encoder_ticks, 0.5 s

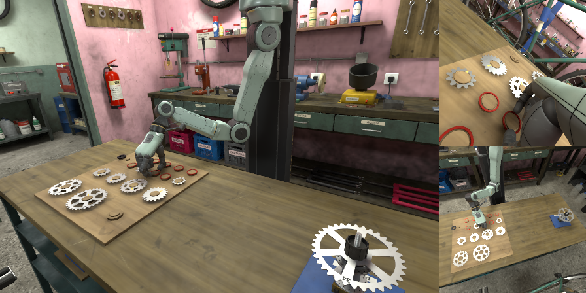R joints 53 12 107 26 -90 -39, 468 -348 12, 1 -1 -100, 99 -13 1, 20, tips 22 28 128, 23 83 130, 8 52 87, -13 49 77. Torso joints 605. Base. Camera 1150 226 450, -86 -36 -37, -36 93 -5
2655,2180,3269,2345,1019,1601,20,22,28,128,23,83,130,8,52,87,-13,49,77,605,0,0,2048

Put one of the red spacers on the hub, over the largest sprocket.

2655,2180,3268,2344,1020,1601,5,23,31,127,24,78,129,8,52,82,-13,49,73,605,0,0,2048
